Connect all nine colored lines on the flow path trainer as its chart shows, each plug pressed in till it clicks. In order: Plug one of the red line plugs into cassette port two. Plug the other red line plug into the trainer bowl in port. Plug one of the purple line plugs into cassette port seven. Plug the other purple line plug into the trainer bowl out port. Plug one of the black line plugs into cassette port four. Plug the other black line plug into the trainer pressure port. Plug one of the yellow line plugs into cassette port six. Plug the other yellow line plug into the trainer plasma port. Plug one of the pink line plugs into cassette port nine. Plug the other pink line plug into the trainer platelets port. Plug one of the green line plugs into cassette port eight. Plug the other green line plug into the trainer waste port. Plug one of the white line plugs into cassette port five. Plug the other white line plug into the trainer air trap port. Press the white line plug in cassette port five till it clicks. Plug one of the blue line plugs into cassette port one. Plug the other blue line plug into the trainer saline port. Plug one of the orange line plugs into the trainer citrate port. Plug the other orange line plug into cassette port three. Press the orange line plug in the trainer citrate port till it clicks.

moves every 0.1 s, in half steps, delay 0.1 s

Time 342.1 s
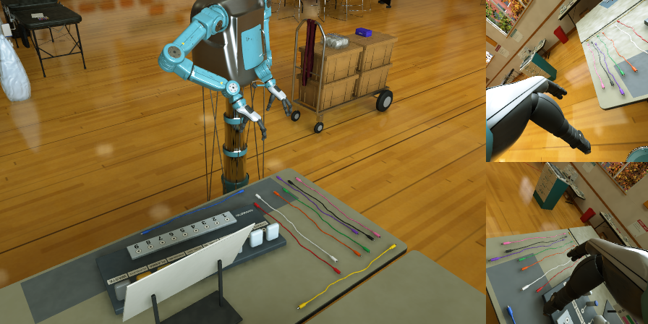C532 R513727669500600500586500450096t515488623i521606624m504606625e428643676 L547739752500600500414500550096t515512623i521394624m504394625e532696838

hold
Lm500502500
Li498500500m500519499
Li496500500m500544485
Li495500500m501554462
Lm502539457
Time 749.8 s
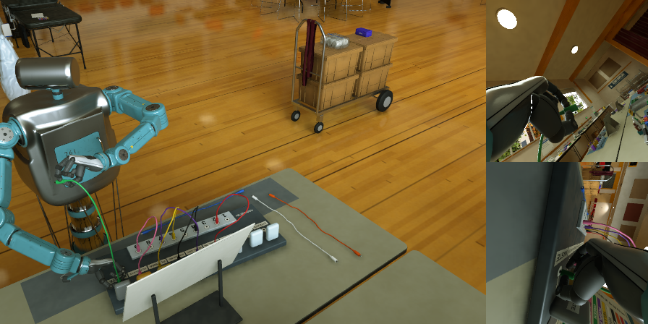C532 R390803520568562461550500587008t517531606i518564608m507543571e285743538 L360692520452544424523590537002t518466606i519444609m507455562e414688631

R502492500491500487500m500500502
R502488498493500488500
R504488496
R504492498
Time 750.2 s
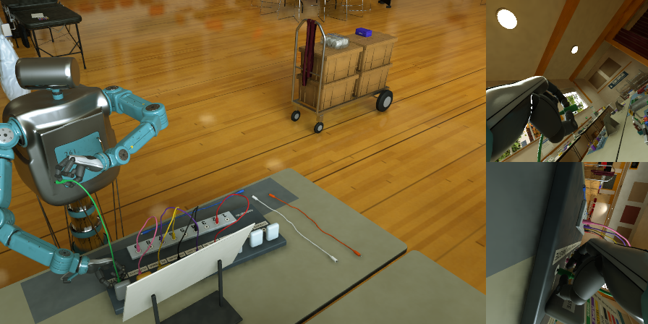C532 R391801520572556458550500587008t517531607i518564608m506543574e284745540 L360692520452544424523590537002t518466606i519444609m507455562e414688631

hold
hold
Rt500502500i500497500
Rt500505500i501495500
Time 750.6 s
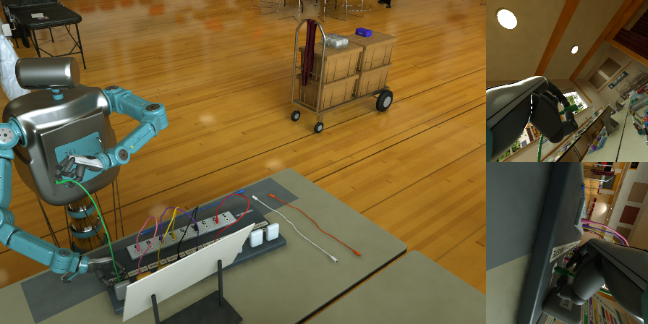C532 R391800519573555458550500587008t518531607i518564608m506543574e284745540 L360692520452544424523590537002t518466606i519444609m507455562e414688631

Ri501495500
Ri501495500 Lt501494498
Rt500497499i500499499
Rt501503497i501495497m500500499
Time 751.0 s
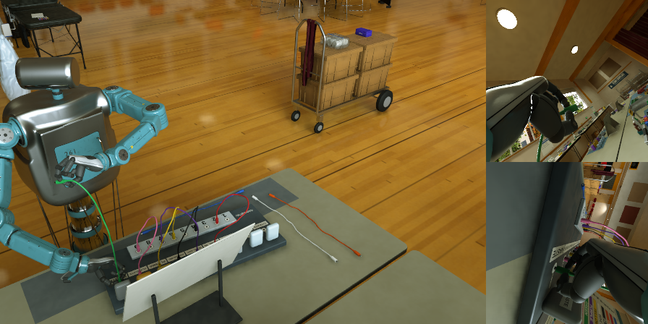C532 R391800520573555458550500587002t517534607i519559609m506543574e284745540 L360692520452544424523590537002t518466606i519444608m507455562e414688631

Rt501509494i501491494m500500497
Rt501514493i502487493
Rm500500497
Ri501487493m500500497
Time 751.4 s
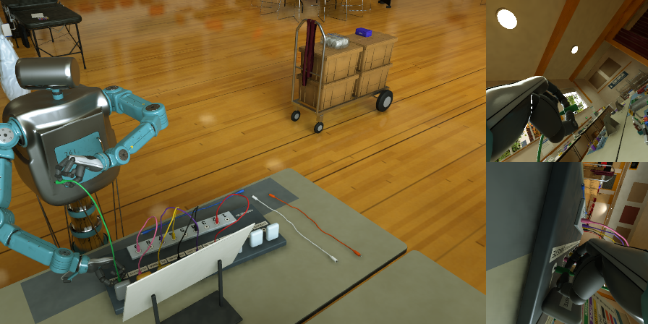C532 R392800520573555458550500587000t518535606i522558608m507543571e284745540 L360692520452544424523590537002t519466607i519444608m507455562e414688631

Rt502513493i498486492m500500497
R496504494m500500497
R498504496t503513493i499486491m500500497
R500504500
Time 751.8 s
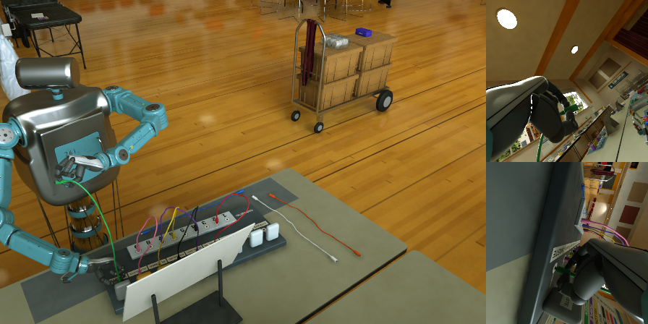C532 R391800519573555458550500587000t517535606i518557608m507543568e284745540 L360692520452544424523590537002t519466607i519444608m507455562e414688631

Rm500500497
hold
hold
Rm500501499
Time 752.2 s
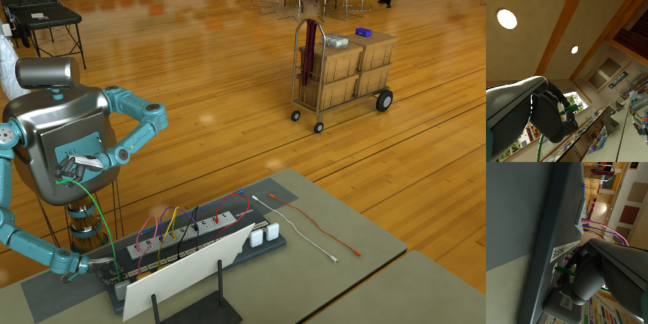C532 R391800519573555458550500587000t517536606i518557608m507543564e284745540 L360692520452544424523590537002t519466607i519444608m507455562e414688631

hold
hold
hold
hold
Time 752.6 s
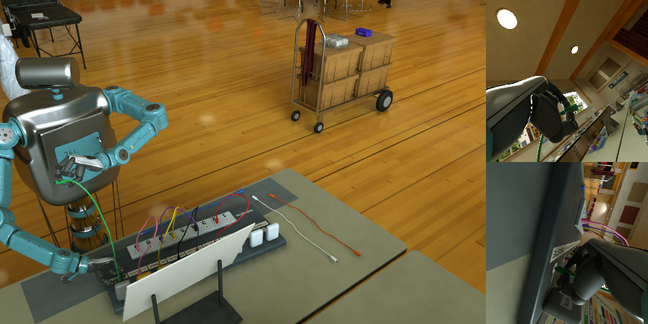C532 R391800519573555458550500587000t517536606i518557608m507544563e284745540 L360692520452544424523590537002t519466607i519444608m507455562e414688631

hold
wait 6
R498506500t503515491i503484489m500501499
R496510500t504519489i505481487
R494512498t504519488i504480486 Lt501493496i501507496
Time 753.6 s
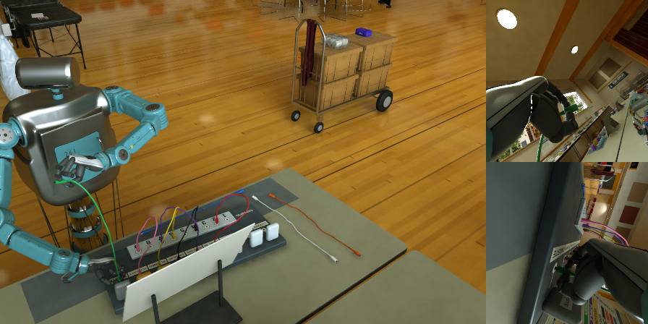C532 R391800520573554458550500587001t517536606i519558608m507545563e284745540 L360692520452544424523590537002t519466607i519444608m507455562e414688631

R494516498
R494516498
R492516497
L500502498
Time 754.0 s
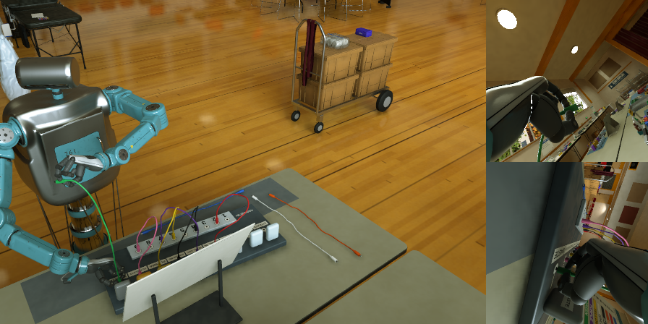C532 R391800520573554458550499587001t516536606i518558608m507545563e284746541 L360691520452544424523590537002t519466606i519444608m507455562e414688631

R494516496
R494518496
R494522496
hold
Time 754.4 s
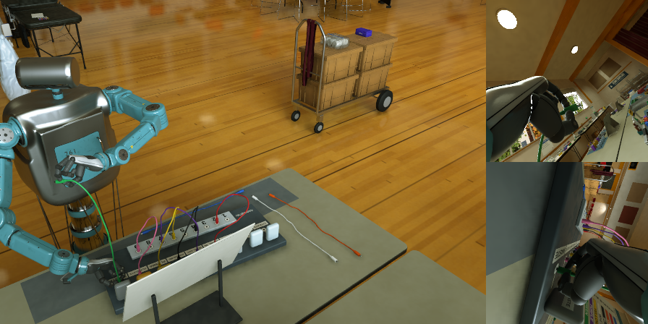C532 R391801519573554458550499587000t516536605i518558608m507545563e284746541 L360692520452544424523590537002t519466606i519444608m507455562e414688631

R496518496
hold
hold
hold
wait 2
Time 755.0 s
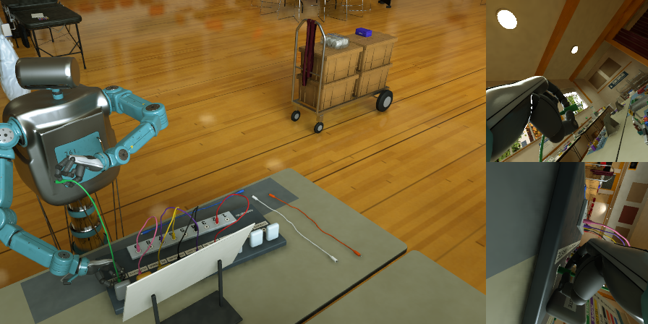C532 R391802519573554458550499587000t516536605i518558609m507545563e284747542 L360692520452544424523590537002t519466606i519444608m507455562e414688631

hold
hold
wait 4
R496508498
R496500500t504514492i504484490e495490488
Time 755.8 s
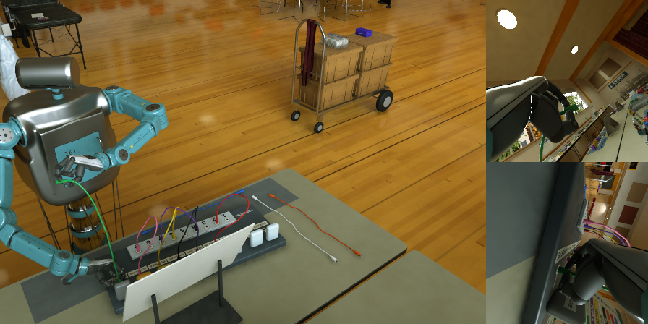C532 R391802519573554458550499587000t516536605i518558609m507545563e284747542 L360692520452544424523590537002t519466606i519444608m507455562e414688631

R498498500t501505498i501494497e495490490
Rt500499500i500501500
hold
Rt500498500i500502499
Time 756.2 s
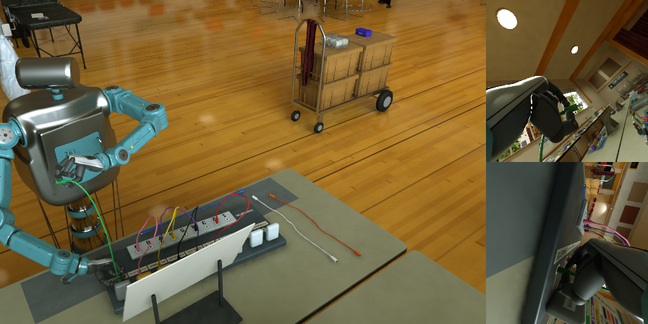C532 R391801519572555458550500587002t516535606i518559609m507545563e284745540 L360692520452544424523590537002t519466606i519444608m507455562e414688631

Rt500497501i500502499
Rt500495500i500506499m500499502
Rm500499505
Rt501498500i500502500m500500506
R500500500m500500506
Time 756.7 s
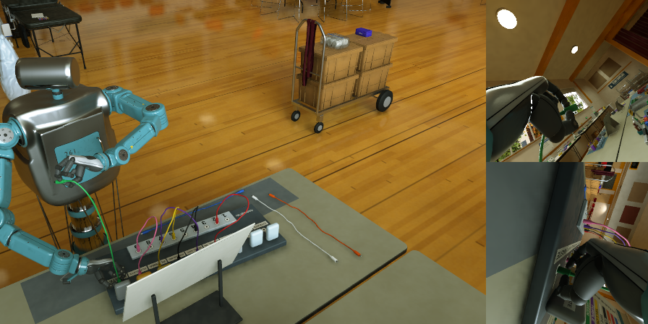C532 R391801519573555458550500587009t516530606i518565608m507544565e284745540 L360692520452544424523590537002t519466606i519444608m507455562e414688631

Rm500500506
R494498502m500499505
R486494507
R475488514
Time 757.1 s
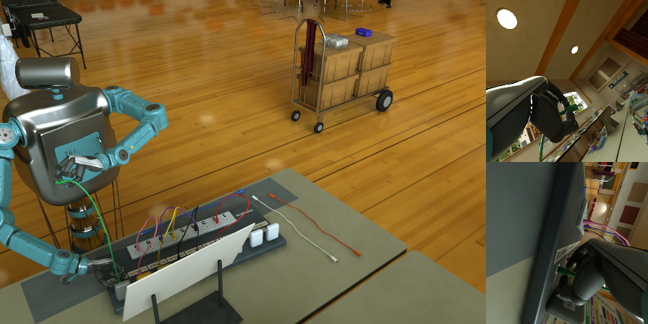C532 R390801520573555458550500587009t517530606i518564608m507544573e283745540 L360692520452544424523590537002t519466606i519444608m507455562e414688631

R463478523
R452466529
R444452534500500500500
R446436534
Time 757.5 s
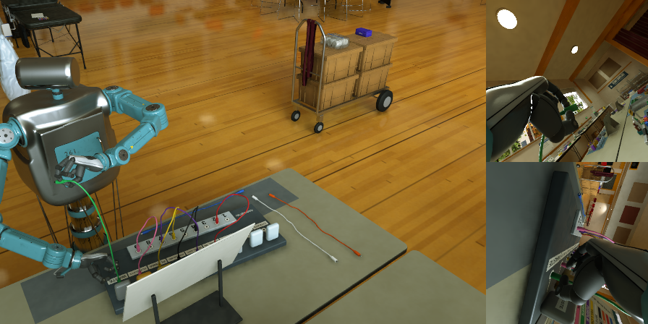C532 R384798523572555458550500586009t517530606i518564608m507543574e273742537 L360692520452544424523590537002t519466606i519444608m507455562e414688631

R452420531e443416454
R460406525
R465404522
R475418518
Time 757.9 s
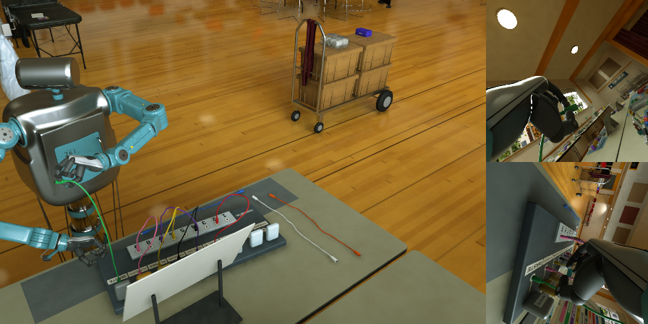C532 R372781530572555457551500586009t517530606i518564608m507543574e260725528 L360692520452544424523590537002t519466606i519444608m507455562e414688631

R485442513
R495470508
hold
hold
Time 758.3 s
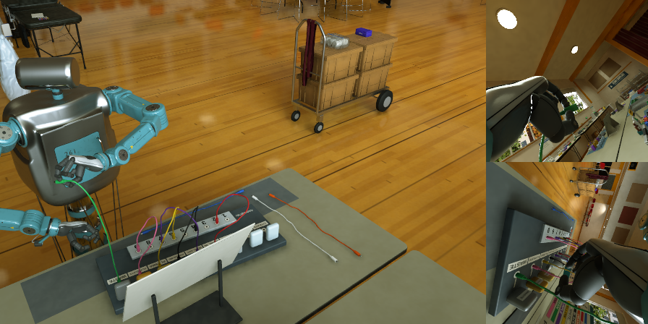C532 R368768532572555458550500586009t517530606i518564608m507543574e255716526 L360692520452544424523590537002t519466606i519444608m507455562e414688631

hold
R500500500
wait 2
R500490500 L505508508
R500474500 L511518515
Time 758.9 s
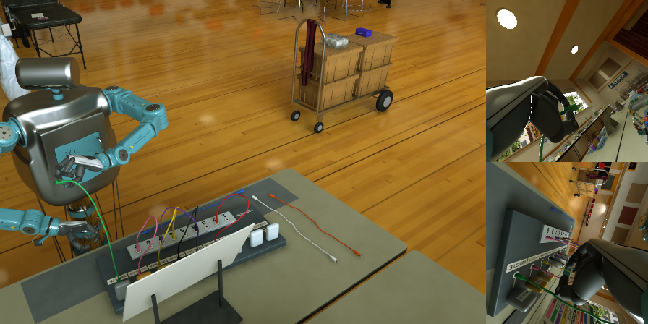C532 R368768533572555458550500586009t517530606i518564608m507543574e255716526 L360692520452544424523590537002t519466606i519444608m507455562e414688631

R500456500504504500500 L522536529500500498500
R500442500510508499500 L529552542500500496500
R502436500516514501500 L534562552501498488500
R502434502522520500500 L536566556503498480500
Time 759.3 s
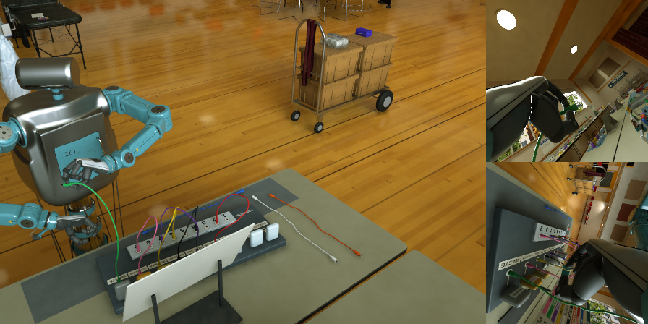C532 R368760533571556458553497585009t517530606i518564608m507543574e253714526 L364699526453544423524590537002t519466606i519444608m507455562e419693636

R502438500526524500500 L536568556502496472500t500491495i501509495
R500444498528526500500 L532564554504496466500t500490495i501510494
R498454494528528500500 L532562552503496462500t500489494i501512493
R491464487530528500500 L532562552503496460500t501487493i502513492
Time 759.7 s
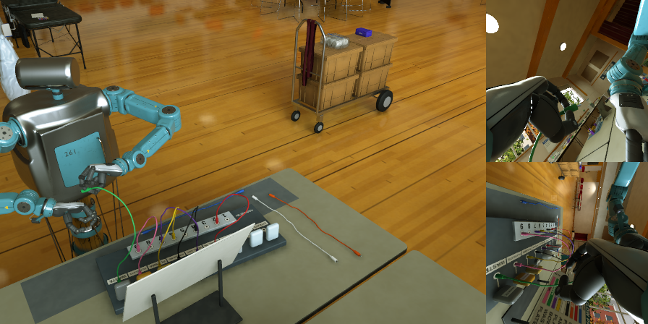C532 R368747532564564457566484574009t517530606i518564608m507543574e252712526 L372713537465553423540583539002t519466606i519444608m507455562e426698648

R482474477530528500500 L532564552503496460500i501514492
R474484470530526502500 L529562550503496462500t502486492i499515491
R469492462528526502500 L529562550503494462500i501514491
R467496458528528500500 L530564552505494462500
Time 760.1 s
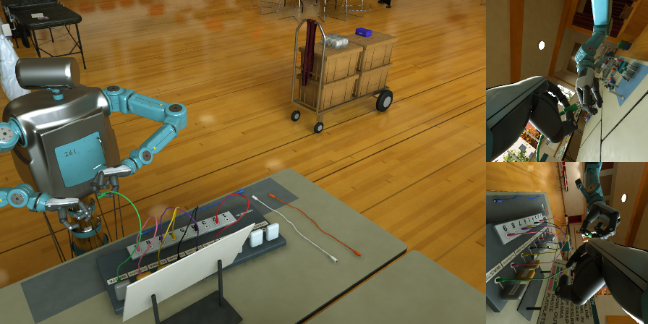C532 R364741528555574460579470554009t517530606i518564608m507543574e248710527 L379727548485562423560568543001t519466606i519445608m507455562e431701659

R465496460530528500500 L532564552505494460500t501488493i503511493
R465496460530528500500 L532564552503496460500t501487493i503512493
R465498458528528500500 L532566552503496462500i503513492
R467498456528526500500 L531566550503494462500t501486492e496542552
